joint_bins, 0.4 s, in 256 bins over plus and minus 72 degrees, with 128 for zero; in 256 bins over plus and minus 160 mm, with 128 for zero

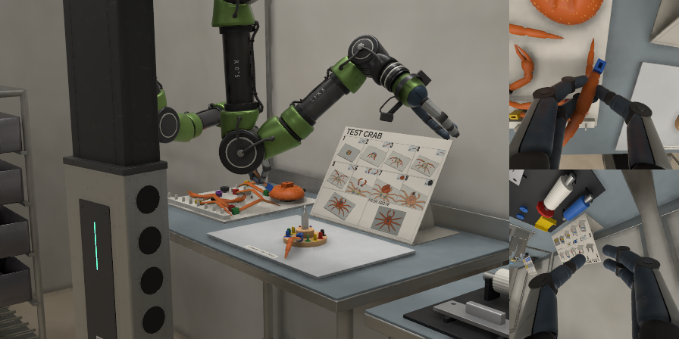R joints 50 -6 138 -40 -84 -92, 314 -603 1229, 46 -54 -71, 72 70 -6, 25, tips 0 -21 145, 12 20 147, -12 21 147. L joints 7 10 88 46 -100 80, 542 187 987, 12 -10 -99, -13 -99 8, 0, tips 0 7 141, 12 -17 147, -12 0 141. Torso joints 816. Base. Camera -1042 -1391 1436, 69 70 -18, 71 -71 -2

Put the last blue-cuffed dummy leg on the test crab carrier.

127 128 128 127 128 128 50 128 128 128 128 128 128 128 128 128 112 95 154 133 160 97 0 128 128 128 128 128 128 128 128 128 128 128 128 128
